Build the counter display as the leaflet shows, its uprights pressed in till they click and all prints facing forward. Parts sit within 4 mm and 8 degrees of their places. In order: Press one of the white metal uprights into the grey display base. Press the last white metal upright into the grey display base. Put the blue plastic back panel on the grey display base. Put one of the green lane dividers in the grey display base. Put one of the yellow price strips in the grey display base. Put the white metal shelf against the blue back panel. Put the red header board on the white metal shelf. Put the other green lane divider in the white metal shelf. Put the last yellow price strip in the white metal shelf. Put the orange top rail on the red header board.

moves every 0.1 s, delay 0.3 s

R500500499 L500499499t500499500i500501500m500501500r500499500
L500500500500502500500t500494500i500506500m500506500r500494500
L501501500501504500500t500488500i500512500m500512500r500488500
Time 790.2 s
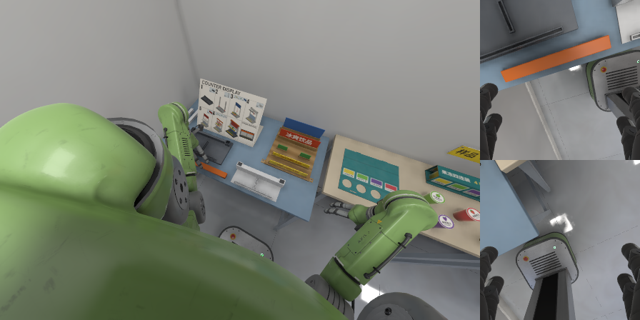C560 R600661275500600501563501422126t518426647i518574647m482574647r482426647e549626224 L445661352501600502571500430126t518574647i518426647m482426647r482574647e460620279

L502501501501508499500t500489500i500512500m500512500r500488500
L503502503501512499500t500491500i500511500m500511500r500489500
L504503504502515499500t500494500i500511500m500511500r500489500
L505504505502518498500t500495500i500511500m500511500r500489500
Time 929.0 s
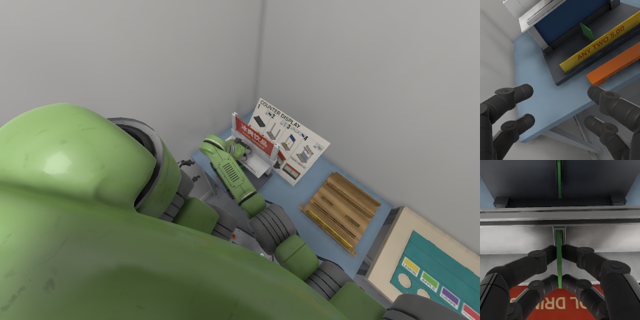C560 R505662358545578545429500570000t518492646i518508647m482507647r482492647e520613265 L442677337562552559536549420057t519536646i518464646m482464647r482536646e472637266

R501500499
hold
hold
R500499498t500505498i500493497m500492497r500508497
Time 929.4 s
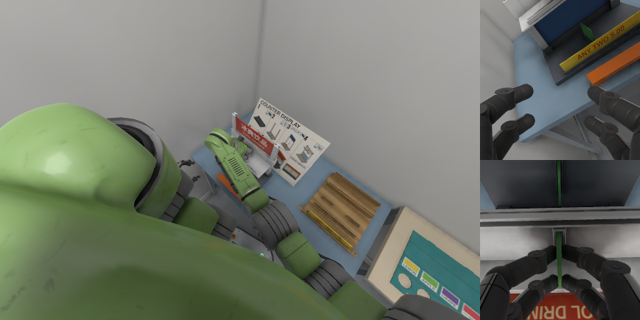C560 R506663358539583540429500570000t518492646i518508647m482507647r482492647e521611267 L442678337562552559536549420057t519536646i518464646m482464647r482536646e472637266

Rt500502499i500498499m500497499r500503499
Rt500499500i500501500m500501500r500499500
Rt500499500i500501500m500501500r500499500
Rt500498500i500502500m500502500r500498500
Rt500498500i500502500m500502500r500498500
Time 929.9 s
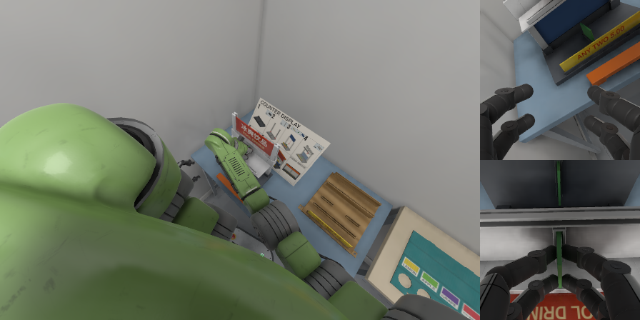C560 R506663359539583540429500570001t518491646i518508647m482508647r482492647e521611267 L442677337562552559536549420057t519536646i518464646m482464647r482536646e472637266

Rt500495500i500506500m500506500r500495500
Rt500496500i500505499m500505499
hold
hold
Rm500501500
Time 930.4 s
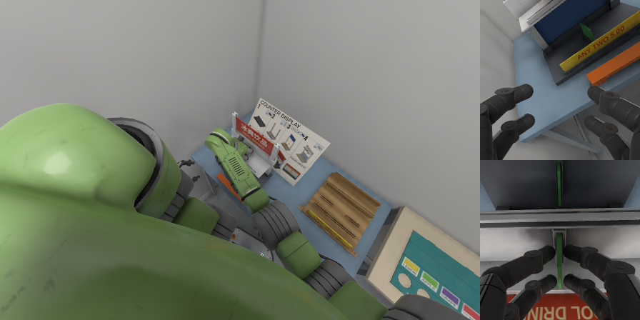C560 R506663358539583540429500570009t518487646i518513647m482512647r482487647e522611267 L442677337562552559536549420057t519536646i518464646m482464647r482536646e472637267

hold
hold
R500492499t500496500i500504500m500504500r500496499
R500484498
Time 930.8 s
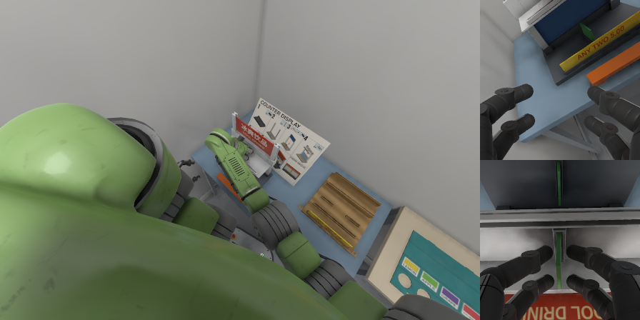C560 R506663359539583540429500570013t518485646i518515646m482515646r482485647e522611267 L442677337562552559536549420057t519536646i518464646m482464647r482536646e472637266

R501476495500501500500t500496500
R502473489500502501500r500498500
R504476478502506506500
R507483467504509511500
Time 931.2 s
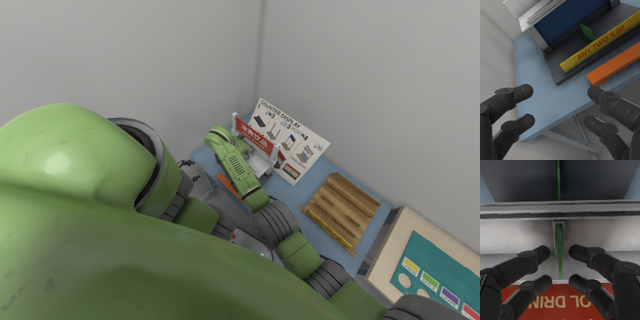C560 R506659358539583540429500570020t518482646i518518646m482518646r482482646e522610267 L442677337562552559536549420057t519536646i518464646m482464647r482536646e472637266

R511490462508509513500e522517464
R515495463511508513500e526522457
R519500467512507513500e529522455 Le500501500
R522502472513506513500
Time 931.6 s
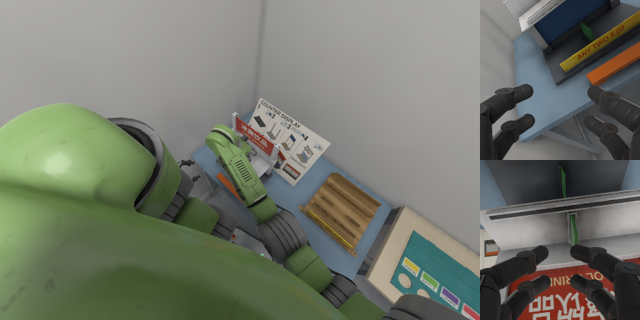C560 R508650348534585541436489576022t518481646i518519646m482519646r482481646e526611260 L442677337562552559536549420057t519536646i518464646m482464647r482536646e472637266

R525505475512506513500
R528506478511506513500
R532507481510508514500
R537508483508510514500
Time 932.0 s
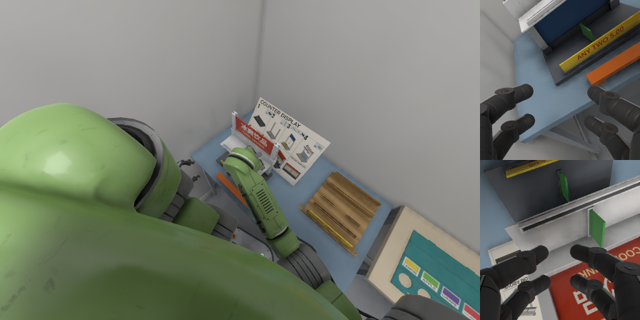C560 R515649336521582554447463577022t518481646i518519646m482519646r482481646e537619242 L441677338562552559535549420057t519536646i518464646m482464647r482536646e471637267

R542509487505512513500
R545511491501514512500
R546512494497515512500
R547511497495514511500
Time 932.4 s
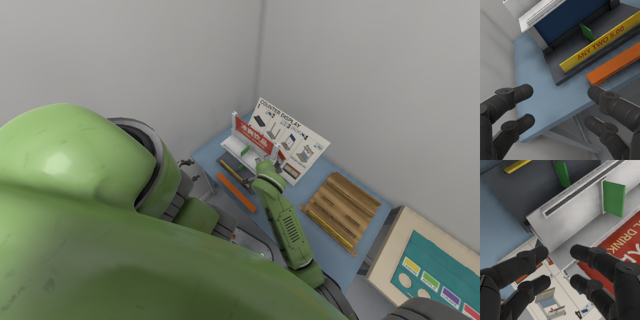C560 R529652329512578562467444576022t518481646i518519646m482519646r482481646e549623223 L441677338562552559536549420057t519536646i518464646m482464647r482536646e471637267

R547512500493514511500
R548512500491514510500
R549512501491513510500
R550512500491513511500
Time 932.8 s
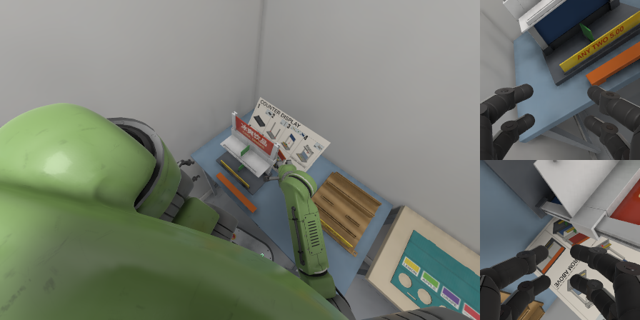C560 R549657327510582556493444583022t518481646i518519646m482519646r482481646e549623217 L441677338562552559536549420057t519536646i518464646m482464647r482536646e471637267

R551514499490513511500
R552514498490512511500
R553515494491512511500
R553516490492512511500
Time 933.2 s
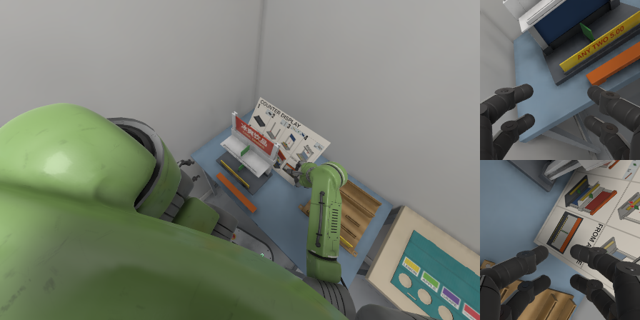C560 R569663327505590543518457589022t518481646i518519646m482519646r482481646e549622225 L441677338562552559536549420057t519536646i518464646m482464647r482536646e471637267

R552517484493511511500
R550517477494510511500
R544517469495510510500
R539517463495510509500
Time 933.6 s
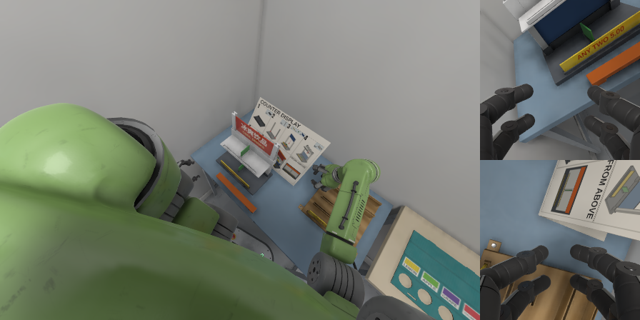C560 R591670324495595530540474588022t518481646i518519646m482519646r482481646e556620237 L441677337562552559536549420057t519536646i518464646m482464647r482536646e471637267

R531517456496509508500
R525516451498508506500
R518515448499507505500e499508483 Le500499500
R512514446498506505500
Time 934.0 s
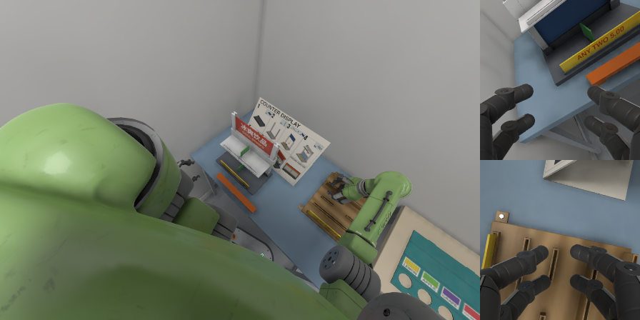C560 R609678310484596524555488583022t518481646i518519646m482519646r482481646e564618240 L441677337562552559535549420057t519536646i518464646m482464647r482536646e471637267

R507514446498506505500
R504514445499506505500
R500515446499505504500
R498517449499505504500
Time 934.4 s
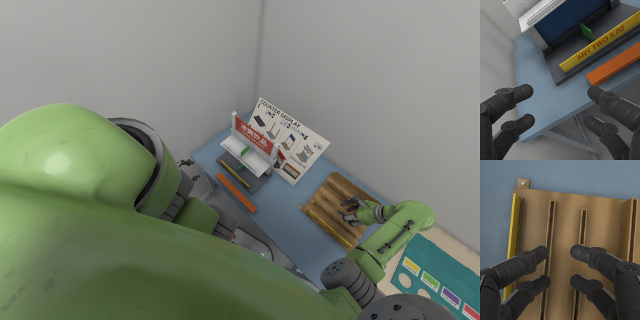C560 R616684288478594525564495577022t518481646i518519646m482519646r482481646e565621234 L441677338562552559535549420057t519536646i518464646m482464647r482536646e471637267

R497522463499504503500
R498526479499502502500
R499524492
R499519498
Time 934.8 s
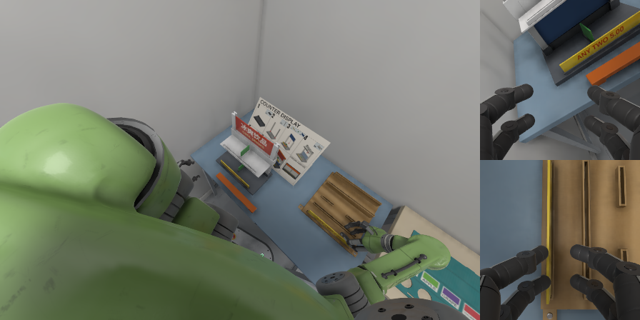C560 R617691267474593527570499571022t518481646i518519646m482519646r482481646e561622227 L441677338562552559535549420057t519536646i518464646m482464647r482536646e471637267

R500510500
hold
hold
hold
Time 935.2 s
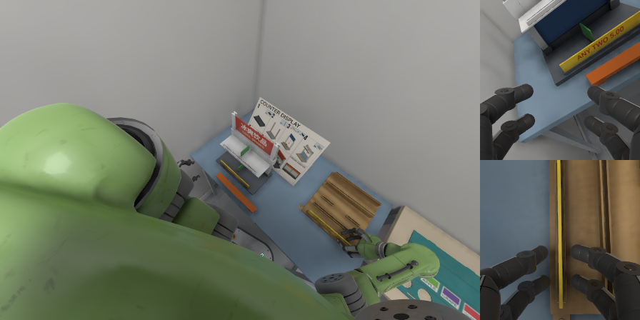C560 R616700263473593526571501571022t518481646i518519646m482519646r482481646e561625227 L441677338562552559535549420057t519536646i518464646m482464647r482536646e471637267

hold
hold
R499500501500501500500
hold
hold
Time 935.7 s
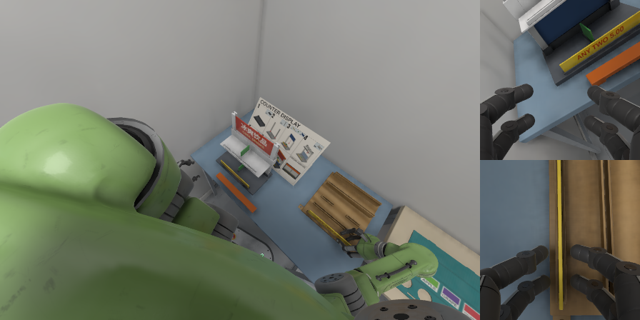C560 R616701263473593526571501571022t518481646i518519646m482519646r482481646e561626227 L441677338562552559536549420057t519536646i518464646m482464647r482536646e471637267

hold
Rt500504500i500495500m500496500r500504500
hold
Rt500504500i500495500m500496500r500504500
Rt500504500i500495500m500495500r500504500
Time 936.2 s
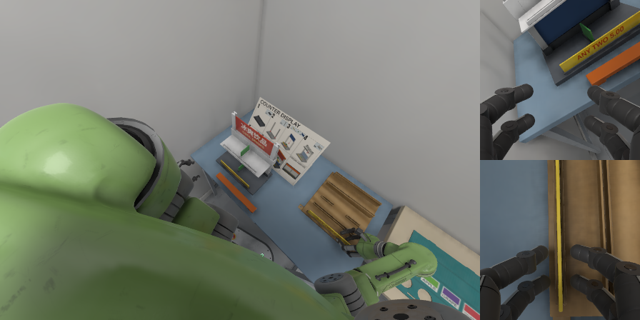C560 R616701264473593526571501570022t518481646i518519646m482519646r482481646e560626227 L441677338562552559535549420057t519536646i518464646m482464647r482536646e471637267

Rt500504500i500495500r500504500
Rt500504500i500495500m500495500r500504500
Rt500504500i500495500m500495500r500504500
Rt500504500i500495500m500495500r500504500
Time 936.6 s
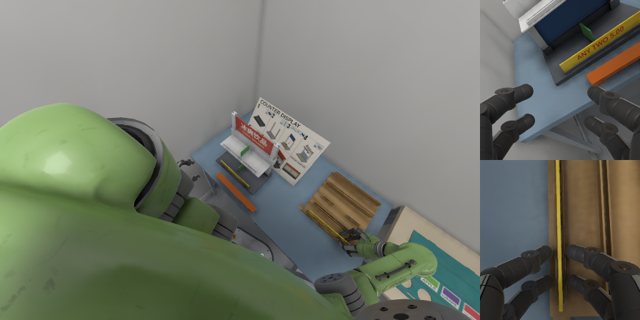C560 R616701264473593526571501570012t518486646i518513647m482514646r482486646e560626227 L441677338562552559535549420057t519536646i518464646m482464647r482536646e471637267

Rt500504500i500495500m500495500r500505500
Rt500499500i500499500m500499500r500505500
Rt500503498i500494497m500495497r500504498
Rt500508497i500488494m500489495r500510495
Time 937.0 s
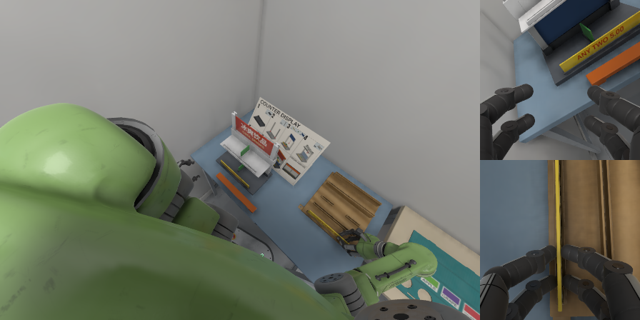C560 R616701264473593526571501570002t518490647i518508647m482509647r482490646e560626227 L441677338562552559535549420057t519536646i518464646m482464647r482536646e471637267

Rt500512495i500483492m500483492r500515492
Ri500483492m500483492r500515492
R499495499
R499489499
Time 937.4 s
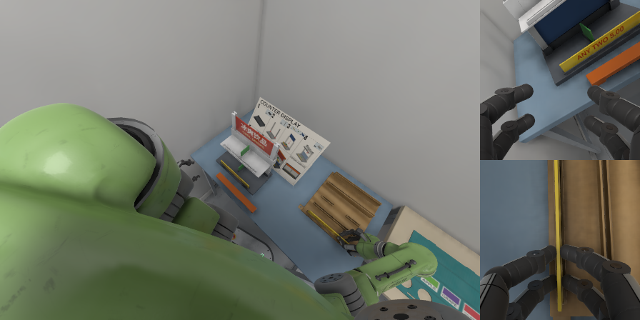C560 R616701264473593526571501570000t518491646i518507647m482508647r482492646e560626227 L441677338562552559535549420057t519536646i518464646m482464647r482536646e471637267

R501481506500499500500
R503476518500498499500
R505471531500496498500
R503470540499493498500
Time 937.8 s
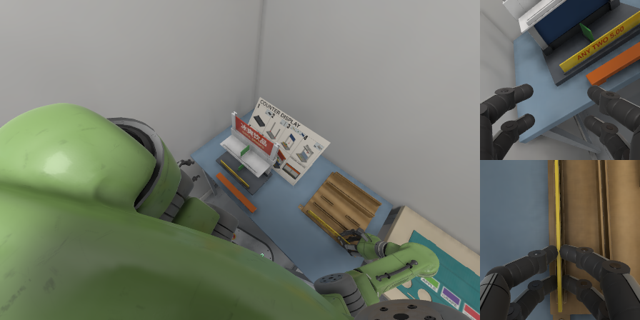C560 R616699264474593526571501570000t518492646i518507647m482507646r482492646e560625226 L441677338562552559535549420057t519536646i518464646m482464647r482536646e471637267

R500470545499491497500
R494470547500490496500
R487469545501489496500
R481469542501488497500
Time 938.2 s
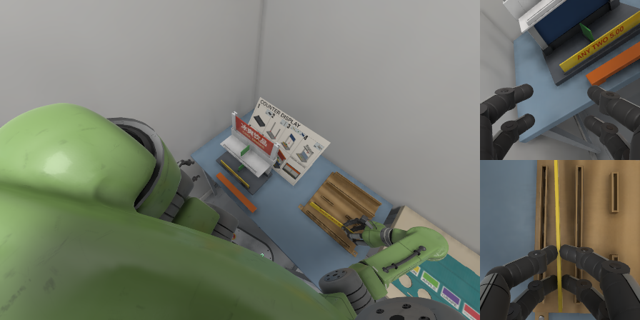C560 R618687275474594524567500574000t518492646i518507647m482507646r482492646e564621230 L441677338562552559536549420057t519536646i518464646m482464647r482536646e471637267

R475469538501489497500e498492512
R469469535501490497500
R464471531501492498500
R460473526501493500500
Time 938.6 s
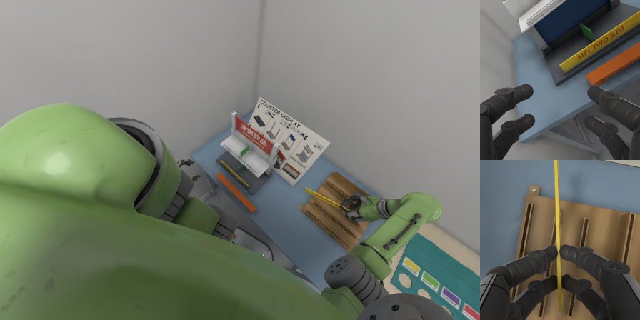C560 R613675294477595519554496584000t518492646i518507647m482507646r482492646e566616236 L441677337562552559535549420057t519536646i518464646m482464647r482536646e471637267

R456475522501495501500
R453476518501497502500
R451478515
R450480512500501503500
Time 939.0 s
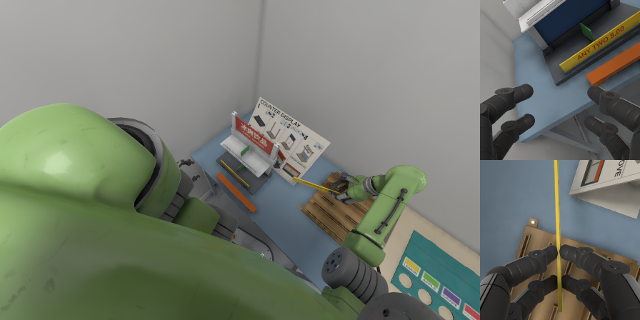C560 R598662308478596517543494590000t518492646i518506647m482507646r482492646e562611239 L441676337562552559535549420057t519536646i518464646m482464647r482536646e471637267

R449483510500503504500
R448486508499504504500
R447488506499505504500
R446490505499506504500
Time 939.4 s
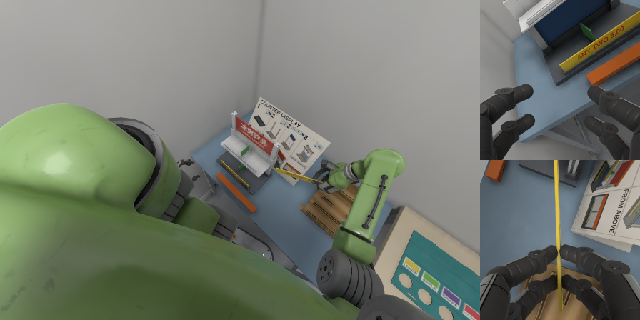C560 R578653315476596517541494591000t518492646i518506647m482507646r482492646e557607238 L441676337562552559536549420057t519536646i518464646m482464647r482536646e471637267

R445493504499507503500
R445496505499509503500
R445500507499510503500
R446504509500511502500
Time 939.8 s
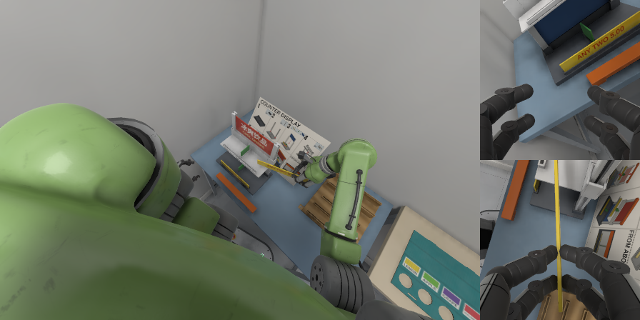C560 R555648319473595517547497588000t518492646i518506647m482507646r482492646e552608236 L441676337562552559536549420057t519536646i518464646m482464647r482536646e471637267

R449509514500511501500
R453514521500511501500
R460517527501509500500
R470517531501506500500
